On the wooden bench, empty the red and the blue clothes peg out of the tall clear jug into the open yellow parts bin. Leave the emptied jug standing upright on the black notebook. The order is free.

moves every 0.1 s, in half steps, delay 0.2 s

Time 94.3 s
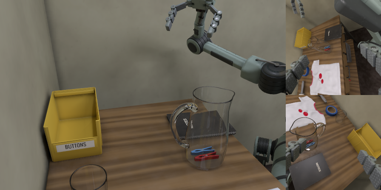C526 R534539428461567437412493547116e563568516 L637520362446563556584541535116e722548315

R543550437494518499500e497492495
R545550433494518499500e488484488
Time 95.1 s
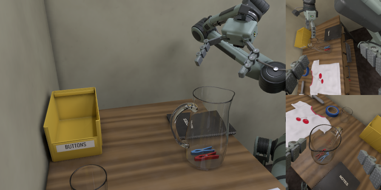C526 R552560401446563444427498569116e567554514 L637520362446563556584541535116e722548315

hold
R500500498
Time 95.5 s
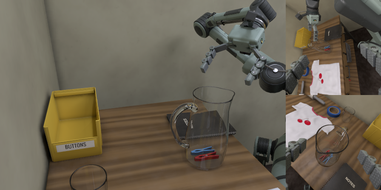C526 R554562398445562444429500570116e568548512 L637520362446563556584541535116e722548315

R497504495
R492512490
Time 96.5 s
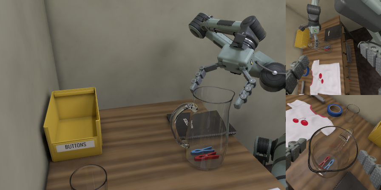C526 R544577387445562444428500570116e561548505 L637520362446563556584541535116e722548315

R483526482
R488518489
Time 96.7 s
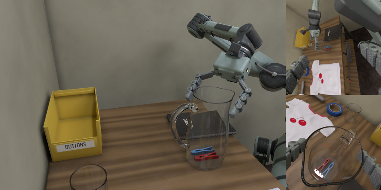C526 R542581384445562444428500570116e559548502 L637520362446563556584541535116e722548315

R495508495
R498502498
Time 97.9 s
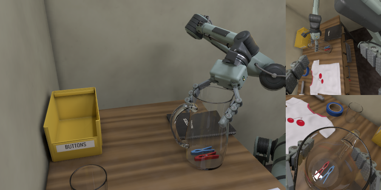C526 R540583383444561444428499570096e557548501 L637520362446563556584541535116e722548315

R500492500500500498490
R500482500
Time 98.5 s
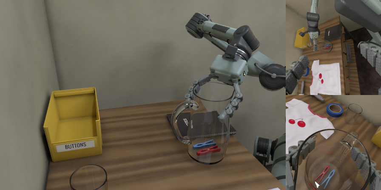C526 R540577383446562444428500570095e559545501 L637520362446563556584541535116e722548315

R502452502
R502468500
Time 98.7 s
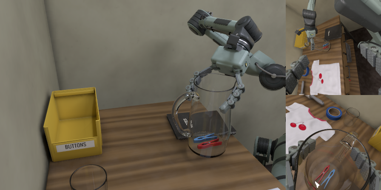C526 R540571383445562444429500570095e561543501 L636520362446563556584541535116e722548315

R500484500
hold
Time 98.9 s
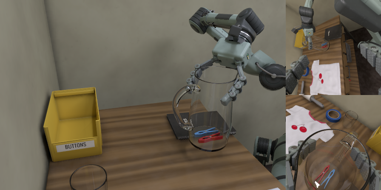C526 R540568383445562444429500570095e561542501 L637520362446563556584541535116e722548315

hold
hold
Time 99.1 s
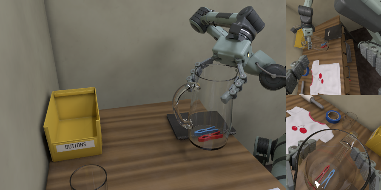C526 R540567383445562444429500570094e562541501 L637520362446563556584541535116e722548315

R491494504498500498500
R478494508493500493500
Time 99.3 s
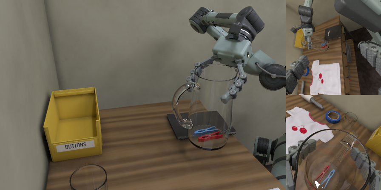C526 R540567383445562444429500570095e562541501 L637520362446563556584541535116e722548315

R457494514489502484500
R438494516484504479500e470580519
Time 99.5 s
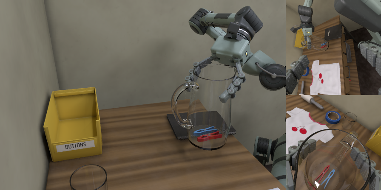C526 R538567383447561442428504570095e560546502 L637520362446563556584541535116e722548315

R425496520480504476500e472590517
R421496521477504473500e490568518
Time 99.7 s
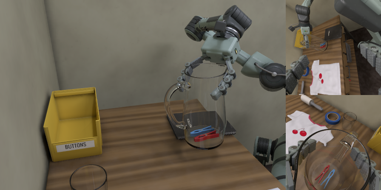C526 R533566385450562439429511570095e558550503 L637520362446563556584541535116e722548315

R419494521477504471500e508536524
R418492525479506473500
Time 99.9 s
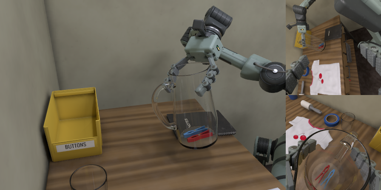C526 R524567386456561434431525568095e554561504 L636520362446563556584541535116e722548315

R418492525479506473500
R416492522477504471500
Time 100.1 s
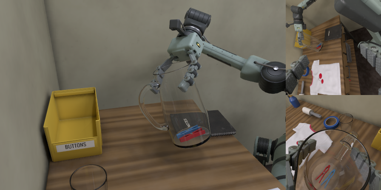C526 R512566389463559428437541566095e556566508 L637520362446563556584541535116e722548315

R417492521477504471500
R418494523477506473500
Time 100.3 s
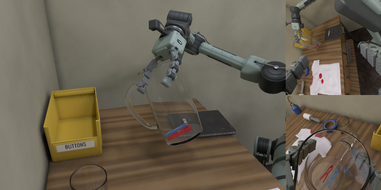C526 R505566391467557424441550563095e556567508 L637520362446563556584541535116e722548315

R418492523477506473500
R416490522477506473500
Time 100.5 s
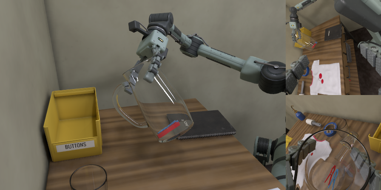C526 R493566394474552419450565557095e554571507 L636520362446563556584541535116e722548315

R416492522477506471500
R416492522477506471500
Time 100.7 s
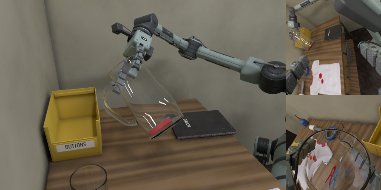C526 R486565396477548416455572553095e552572506 L637520362446563556584541535116e722548315

R416492522475506473500
R416494522475506473500
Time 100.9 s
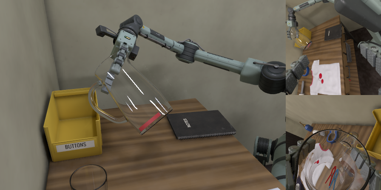C526 R476565398481543412464580547095e549575502 L636520362446563556584541535116e722548315

R421500521477506473500
R431506519480506476500
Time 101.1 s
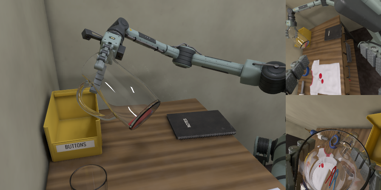C526 R467565401483537409473588540095e545578496 L636520362446563556584541535116e722548315

R451504513485504483500
R472500507490502488500
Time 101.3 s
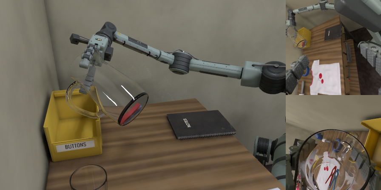C526 R456566404486530406484593532095e538584485 L636520362446563556584541535116e722548315

R489496502
hold
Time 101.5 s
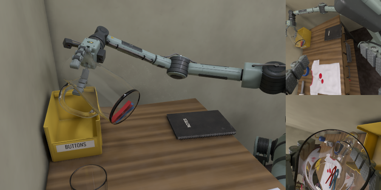C526 R452567405487527405487595529095e537585480 L636520362446563556584541535116e722548315

hold
R504496501497500493500
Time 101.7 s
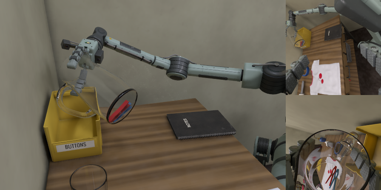C526 R452567405486527405487595529095e536585480 L636520362446563556584541535116e722548315

R504496501495500493500
hold
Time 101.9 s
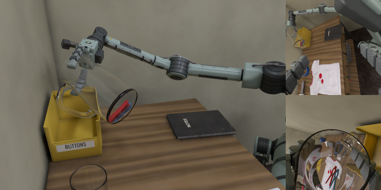C526 R452567405486527405488595529095e536585480 L636520362446563556584541535116e722548315

hold
R502494500
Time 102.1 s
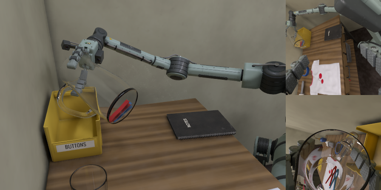C526 R452567405486526404489595528095e537586480 L636520362446563556584541535116e722548315

R502494500497500495500
R502494500495500493500
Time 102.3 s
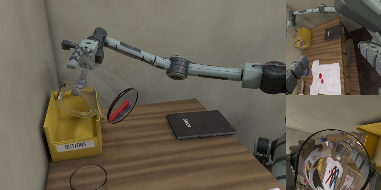C526 R452567405486526405489595528095e537586480 L636520362446563556584541535116e722548315

R500492500492502488500
R498490498485502481500
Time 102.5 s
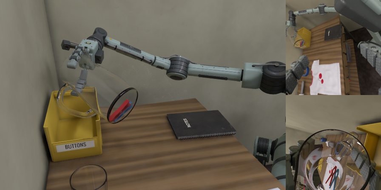C526 R452567405487526404490596527095e537586480 L636520362446563556584541535116e722548315

R494488497480502476500
R494486499477502473500
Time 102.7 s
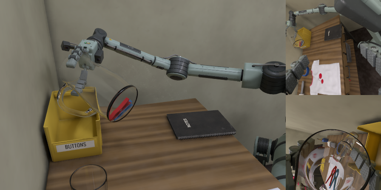C526 R452567405487524404493597525095e537586480 L636520362446563556584541535116e722548315

R494484499475504471500
R496486499477504471500e502502511
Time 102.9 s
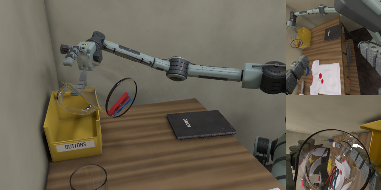C526 R451565404488515402505599514095e536587479 L636520362446563556584541535116e722548315

R498486500479502473500e506498513
R500486500481502474500e506500513
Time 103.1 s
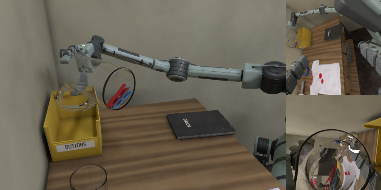C526 R450564404488507401515599505095e537587480 L636520362446563556584541535116e722548315

R500488502482502476500
R502488502483502480500
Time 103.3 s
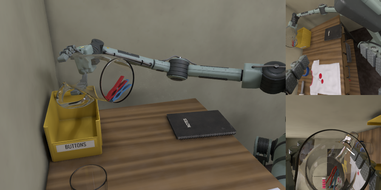C526 R450564404487501401524597498095e537587482 L636520362446563556584541535116e722548315

R502488502485500483500
R502490502485500481500
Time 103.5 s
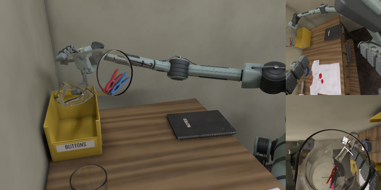C526 R449563404486496401530595492095e538587483 L636520362446563556584541535116e722548315

R500492502485502481500
R500492502487502483500
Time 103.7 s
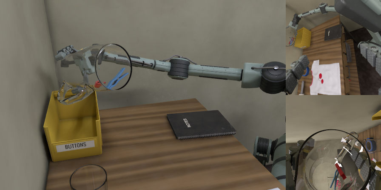C526 R449562404486493401534593489095e538587484 L636520362446563556584541535116e722548315

R500490502485500483500
R498490502485502483500
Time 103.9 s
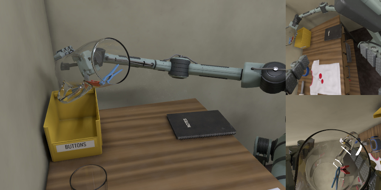C526 R449562404484489402541590483095e539587486 L636520362446563556584541535116e722548315

R500490502487502481500
R500490502487502481500
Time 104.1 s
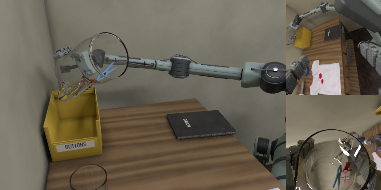C526 R449562404483484403546586478095e540586487 L636520362446563556584541535116e722548315

R499490504485502483500
R500492502485500483500
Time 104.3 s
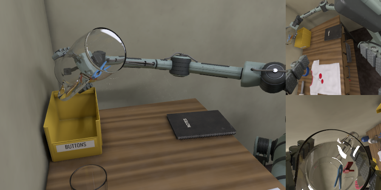C526 R448561405481481404551582474095e540585489 L636520362446563556584541535116e722548315

R498492502487500483500
R498490502487500485500
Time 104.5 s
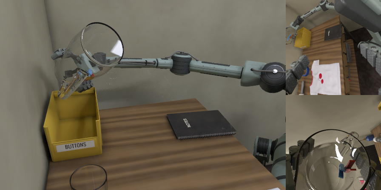C526 R448561405479477405555578470095e541584490 L636520362446563556584541535116e722548315

R499492504490502488500
R500494502494502491500
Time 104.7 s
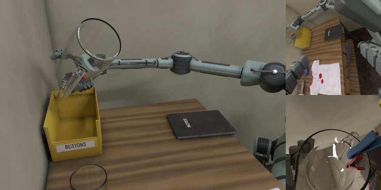C526 R448561405478475406558574467095e541584490 L636520362446563556584541535116e722548315

hold
hold
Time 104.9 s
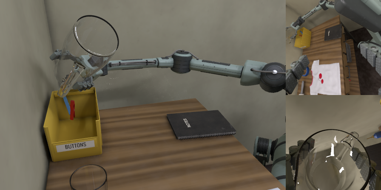C526 R447561405477473407560571464095e542583491 L636520362446563556584541535116e722548315

hold
hold
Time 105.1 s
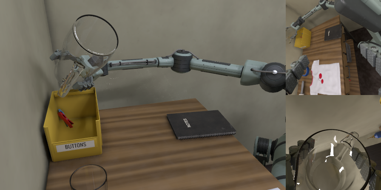C526 R447561405477473407561571464095e542582492 L636520362446563556584541535116e722548315

hold
R502494500
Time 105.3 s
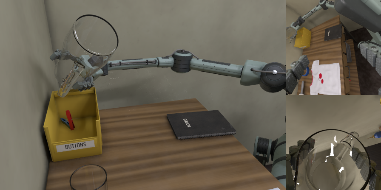C526 R447560405477473407561571464095e542582492 L636520362446563556584541535116e722548315

R502490500
hold
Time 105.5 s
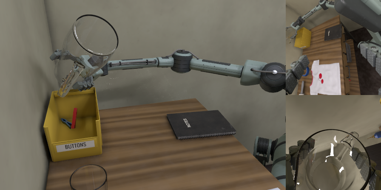C526 R447560405477473407561571464095e542582492 L636520362446563556584541535116e722548315

R502492498
hold
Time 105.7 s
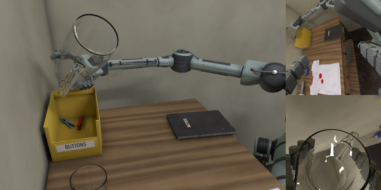C526 R448560405477473407561571464095e542582492 L636520362446563556584541535116e722548315

hold
R508496500500498502500
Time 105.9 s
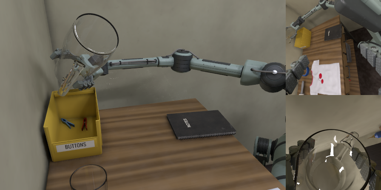C526 R448560405477473407561571464095e542582492 L636520362446563556584541535116e722548315

R519498498504496509500
R531498496510494520500
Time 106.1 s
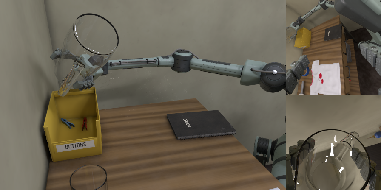C526 R448560405478473406560572465095e542582492 L636520362446563556584541535116e722548315

R546498495517494528500
R556500495518492532500
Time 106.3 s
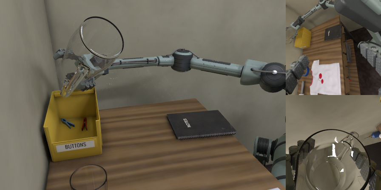C526 R451560405482476405554579470095e542581493 L636520362446563556584541535116e722548315

R560500495520490534500
R562502498521488537500
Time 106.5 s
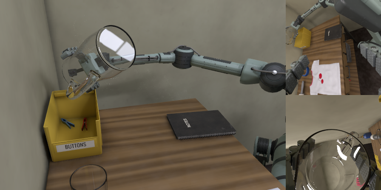C526 R458561404487482402543588478095e544576495 L636520362446563556584541535116e722548315

R563500500519486536500
R565500502518486534500
